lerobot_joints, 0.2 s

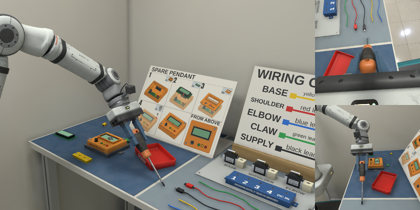R joints 9 15 109 -47 64 -67, 505 -218 125, -7 -65 -75, -99 12 -1, 32. Torso joints 370. Camera -247 -787 566, 79 52 -32, 56 -83 2
{"j1.pos": 8.9, "j2.pos": 14.8, "j3.pos": 109.0, "j4.pos": -47.2, "j5.pos": 63.7, "j6.pos": -67.3, "grip.pos": 29, "t1.pos": 370.2}

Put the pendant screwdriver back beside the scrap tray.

{"j1.pos": 6.4, "j2.pos": 17.1, "j3.pos": 111.2, "j4.pos": -47.0, "j5.pos": 61.7, "j6.pos": -63.0, "grip.pos": 20, "t1.pos": 369.8}
